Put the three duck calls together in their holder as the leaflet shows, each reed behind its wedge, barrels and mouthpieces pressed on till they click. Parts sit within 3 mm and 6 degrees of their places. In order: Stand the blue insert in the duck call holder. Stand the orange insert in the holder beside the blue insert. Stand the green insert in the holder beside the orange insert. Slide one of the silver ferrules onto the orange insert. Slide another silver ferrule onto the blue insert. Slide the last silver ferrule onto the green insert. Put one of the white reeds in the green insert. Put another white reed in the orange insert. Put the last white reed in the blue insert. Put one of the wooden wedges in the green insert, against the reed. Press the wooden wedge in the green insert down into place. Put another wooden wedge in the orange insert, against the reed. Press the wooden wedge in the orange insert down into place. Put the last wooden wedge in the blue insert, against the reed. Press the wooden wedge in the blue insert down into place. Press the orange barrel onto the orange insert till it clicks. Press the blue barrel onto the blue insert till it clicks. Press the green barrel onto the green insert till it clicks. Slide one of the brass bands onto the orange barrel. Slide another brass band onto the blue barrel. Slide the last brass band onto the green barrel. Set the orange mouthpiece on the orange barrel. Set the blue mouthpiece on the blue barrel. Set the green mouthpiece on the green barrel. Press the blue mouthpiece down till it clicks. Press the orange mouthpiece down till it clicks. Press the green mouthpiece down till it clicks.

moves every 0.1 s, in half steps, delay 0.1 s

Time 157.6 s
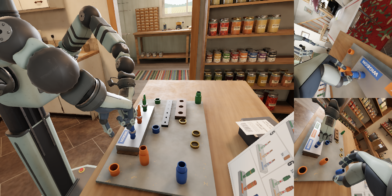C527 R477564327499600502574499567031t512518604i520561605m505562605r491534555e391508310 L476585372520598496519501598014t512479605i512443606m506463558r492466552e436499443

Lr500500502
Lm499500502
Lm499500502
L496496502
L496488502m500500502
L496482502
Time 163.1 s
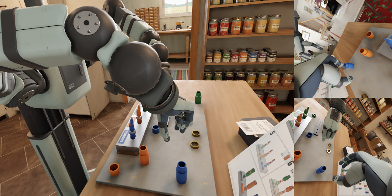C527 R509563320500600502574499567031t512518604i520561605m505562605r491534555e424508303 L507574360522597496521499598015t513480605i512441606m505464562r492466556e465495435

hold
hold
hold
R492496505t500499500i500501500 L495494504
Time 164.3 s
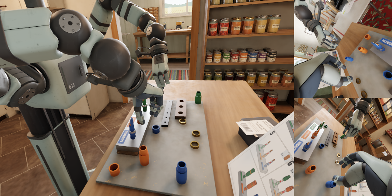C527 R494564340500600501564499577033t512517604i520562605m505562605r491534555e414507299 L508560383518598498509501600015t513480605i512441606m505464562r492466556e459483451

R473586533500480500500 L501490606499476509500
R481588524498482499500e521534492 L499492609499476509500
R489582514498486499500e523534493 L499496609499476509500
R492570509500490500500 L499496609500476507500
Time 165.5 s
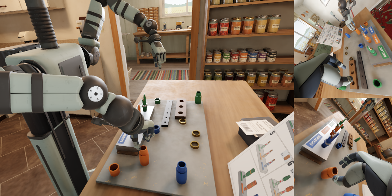C527 R488593347500600500551500586033t512517604i520562605m505562605r491534555e419518296 L508559450501600500463500593015t513480605i512441606m505464562r492466556e442477488

L499510556e504502505
L498512538
L496508521
hold
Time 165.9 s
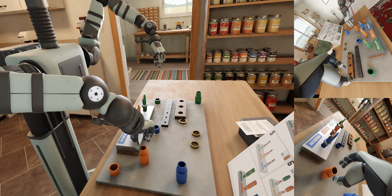C527 R488593346500600500551500586033t512517604i520562605m505562605r491534555e419518296 L508562461501600501462500593015t513480605i512441606m505464562r492466556e441477490

hold
hold
hold
hold
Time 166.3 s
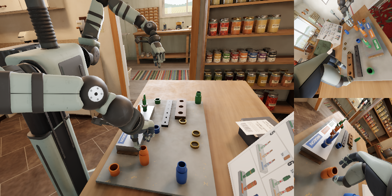C527 R488593347500600500551500586033t512517604i520562605m505562605r491534555e419518296 L508562461501600501462500593015t513480605i512441606m505464562r492466556e441477490

L498500499
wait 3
R496518502501500498500
R497536505
R497540505
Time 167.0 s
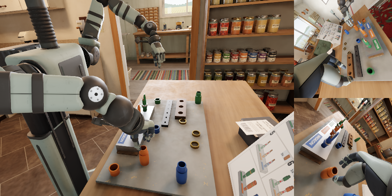C527 R488594347500600501551499586033t512517604i520562605m505562605r491534555e420519296 L508562461501600501462500593015t513480605i512441606m505464562r492466556e441477490

R499532502
R497518501
hold
hold
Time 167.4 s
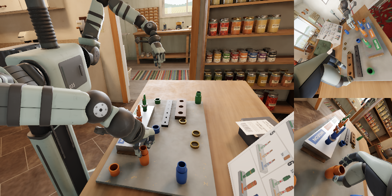C527 R488601347500600501551499586033t512517604i520562605m505562605r491534555e422522296 L509562461501600501462500593015t513480605i512441606m505464562r492466556e441477490

Rt500501500i500499500m500499500
Rt500505500i500496500m500496500
Ri500493500
Ri500496500m500496500
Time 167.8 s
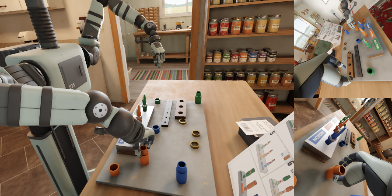C527 R488601347501600501551499586028t512519604i520560605m505560605r491534555e421522296 L508562461501600501462500593015t513480605i512441606m505464562r492466556e441477490

Rt500504500i500496500m500496500
Ri500496500m500496500
Rt500504500m500496500
Ri499500500m500499500
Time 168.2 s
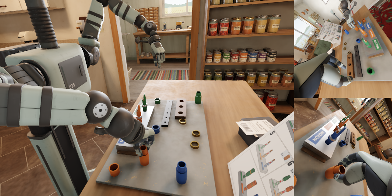C527 R488601347501600501551499586021t512522605i520555605m505556605r491534555e421522296 L508562461501600501462500593015t513480605i512441606m505464562r492466556e441477490

Rt501507498i499499499m500498499r500500498
Rt501508497
Rt501509498i500495499m500495499r500500497
Rm500495498
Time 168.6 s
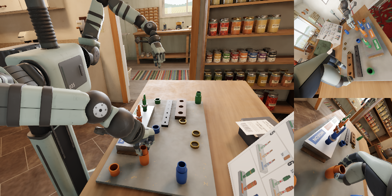C527 R488601347501600501551499586020t513524604i520556605m505556605r491534554e421522296 L508562461501600501462500593015t513480605i512441606m505464562r492466556e441477490

Rr500500498
Rr500500498
hold
R499496502r500500498
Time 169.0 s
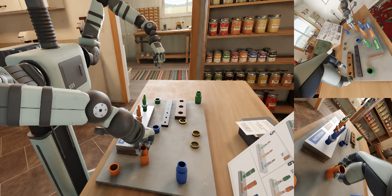C527 R488601347501600501551499586019t512523604i520555605m506555605r491534551e421522296 L508562461501600501462500593015t513480605i512441606m505464562r492466556e441477490

R497478501
R496454502r500501498
R496428507
R494408513
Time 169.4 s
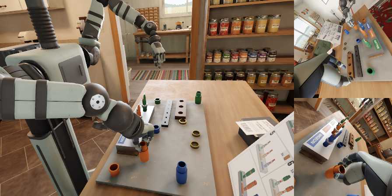C527 R488595347501600501551499586019t512523604i520555605m506555605r491535549e420520296 L508562461501600501462500593015t513480605i512441606m505464562r492466556e441477490

R494396525r500501498e487464511
R492398540
R490412559
R489426575
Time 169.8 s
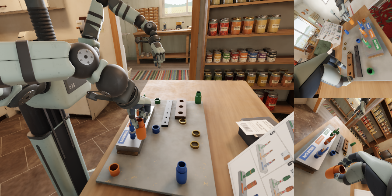C527 R487577352501600501551499586019t512523604i520555605m506555605r491536547e417512297 L508562461501600501462500593015t513480605i512441606m505464562r492466556e441477490

R488452593
R486474604
R486490608500500500500
R485500606
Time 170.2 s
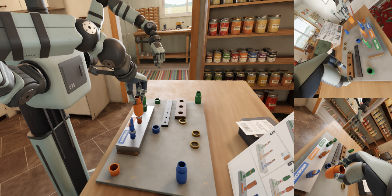C527 R485566373500600501551499586019t512523604i520555605m506555605r491536547e421504304 L508562461501600501462500593015t513480605i512441606m505464562r492466556e441477490

R487506595e551484547
R488508582e547490542
R490512559
R493516538
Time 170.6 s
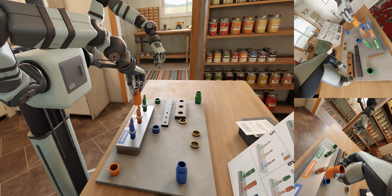C527 R483567392500600501551499586019t512523604i520555605m506555605r491536547e431499314 L509562461501600501462500593015t513480605i512441606m505464562r492466556e441477490

R497510517
R497504505
hold
hold
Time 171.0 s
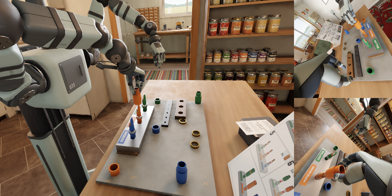C527 R483569396500600501551499586019t512523604i520555605m506555605r491536547e435499318 L508562461501600501462500593015t513480605i512441606m505464562r492466556e441477490

hold
hold
R498498496
hold
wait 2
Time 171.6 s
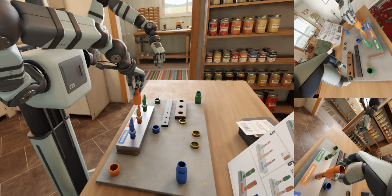C527 R482569396500600501551499586019t512523604i520555605m506555605r491536547e435499317 L508562461501600501462500593015t513480605i512441606m505464562r492466556e441477490

R498502499501500503500
R499504502
R499506502501500503500
R497506501
R498510499
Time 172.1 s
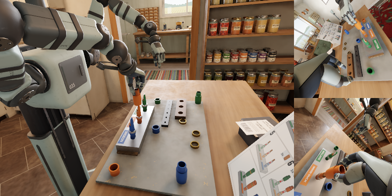C527 R483570396498600502551499586019t512523604i520555605m506555605r491536547e435499318 L508562461501600501462500593015t513480605i512441606m505464562r492466556e441477490

R498516499
R498522499
R497526498
R498524499
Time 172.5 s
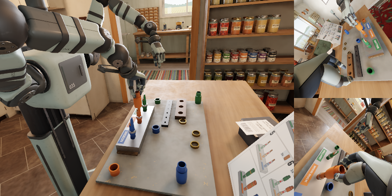C527 R483573396498600502551499586019t512523604i520555605m506555605r491536547e437501318 L508562461501600501462500593015t513480605i512441606m505464562r492466556e441477490

R498520499
R497516501
R497516501
R498514499
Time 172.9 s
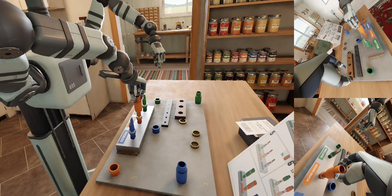C527 R483578396498600502551499586019t512523604i520555605m506555605r491536547e439503318 L508562461501600501462500593015t513480605i512441606m505464562r492466556e441477490

R498514499
hold
hold
Rt501509498m500497500r500501500
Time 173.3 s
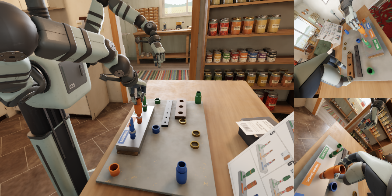C527 R483580396498600502551499586019t512523604i520555605m506555605r491536547e440504318 L508562461501600501462500593015t513480605i512441606m505464562r492466556e441477490

hold
R497504498t501511497i499495499m499496499
R497508498t502516495i498492498m499493498
R497512498t502517494m499492497
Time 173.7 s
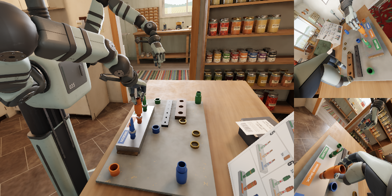C527 R483580396499600502551499586018t512524604i520555605m505555605r491537547e440504318 L508562461501600501462500593015t513480605i512441606m505464562r492466556e441477490

R497514498i499491497
R498516496m500491497
R498516499
R497514498
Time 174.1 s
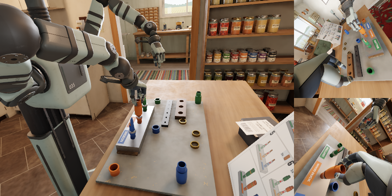C527 R483582396498600502551499586017t513525604i520555605m505555605r491537547e440505318 L508562461501600501462500593015t513480605i512441606m505464562r492466556e441477490

R495516497
R496520495
R498524496
R498526496
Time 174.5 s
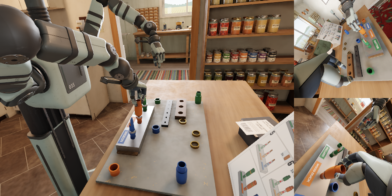C527 R483583396499600503551498586017t513525604i521554605m505554605r491537547e441505318 L508562461501600501462500593015t513480605i512441606m505464562r492466556e442477490

R496530495
R496530495
hold
hold
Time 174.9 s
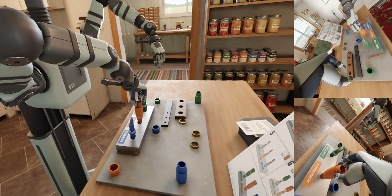C527 R483584397499600503551498586017t513524604i520554605m505554605r491537547e442506318 L508562461501600501462500593015t513480605i512441606m505464562r492466556e442477490

hold
hold
R496520495t501509498i499496499m500496499
R496516495t501500500i500499500m500499500
R496512495t500499500i500501500m500501500
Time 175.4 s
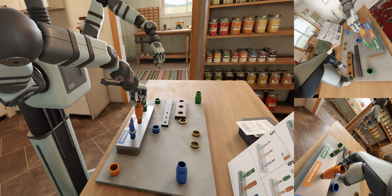C527 R483584397499600503551498586018t513524604i520554604m505554604r491537547e442506318 L508562461501600501462500593015t513480605i512441606m505464562r492466556e442477490

R496508495
R496502495t500500499i500503501m500502501
R496496495t500499500m500503501e500504496
R495476497t500496500i500506500m500507501
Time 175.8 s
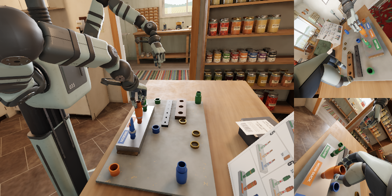C527 R483584396498600502551499586021t513521604i520555605m505554604r491537547e441506318 L509562461501600501462500593015t513480605i512441606m505464562r492466556e442477490

R498456492t500495500i500506500m500509500r500499504
R516454463500498500500t500496501m500505500
R532466428500494500500r500499504
R543480407500490500500r500499504
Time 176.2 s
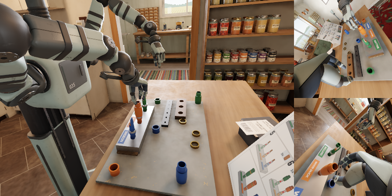C527 R485577391498600502550500587033t512517604i520561605m505562605r491536550e438504316 L508562461501600501462500593015t513480605i512441606m505464562r492466556e441477490

R548488398500488500500r500499504
R551494397500488500500m501500500r500499503
R550494399501488498500r500499502
R548496401501488498500
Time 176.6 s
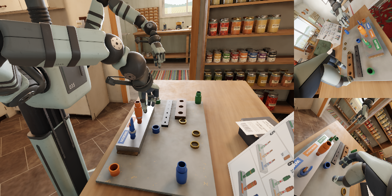C527 R496575370498600502543499590033t512516605i520562605m505562605r492534555e432506309 L509562461501600501462500593015t513480605i512441606m505464562r492466556e441477490

R547500402501486498500
R548506401500486500500
R548514401498488499500
R548526405499490497500
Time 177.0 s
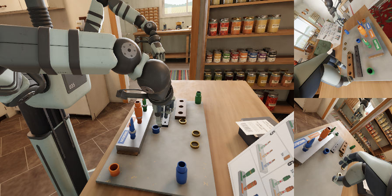C527 R506576349499600502534499594033t512516605i520562605m506562605r492534555e433508308 L508562461501600501462500593015t513480605i512441606m505464562r492466556e441477490

R545536410499490497500
R536550428
R526556450500496500500
R512554472
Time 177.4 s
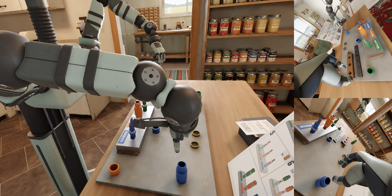C527 R515585332500600501528499596033t512516605i520562605m506562605r492534555e441514312 L509562461501600501462500593015t513480605i512441606m505464562r492466556e441477490

R504542486
R499522497
hold
hold
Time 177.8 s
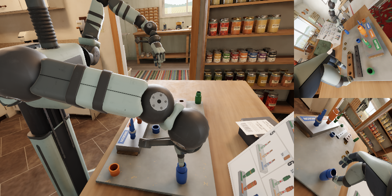C527 R516592329500600502527499596033t512516605i520562605m506562605r492534555e445520312 L508562461501600501462500593015t513480605i512441606m505464562r492466556e441477490

hold
hold
R498500499
R498512499498500499500
R498532499
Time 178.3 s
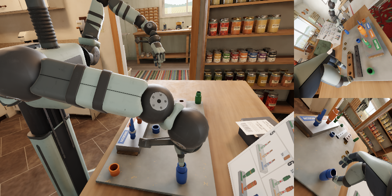C527 R516592329500600501527499596033t512516605i520562605m506562605r492534555e445520312 L508562461501600501462500593015t513480605i512441606m505464562r492466556e441477490

R497544498498498499500
R499544497
R498530499
R497514501
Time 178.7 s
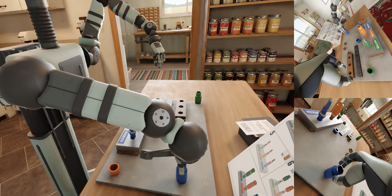C527 R516601328500600500527500596033t512516605i520562605m506562605r492534555e446524312 L508562461501600501462500593015t513480605i512441606m505464562r492466556e441477490

hold
hold
hold
hold
Rt500502500i499499500m500499500
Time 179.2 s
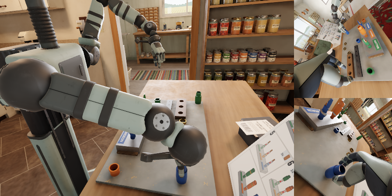C527 R516602328500600500527500596033t512516605i520562605m506562605r492534555e446525312 L508562461501600501462500593015t513480605i512441606m505464562r492466556e441477490

Rt500506500i499496500m500495500
hold
Rt500505500i500496500m500495500
Rt500505500i500496500m500495500
Rm500495500
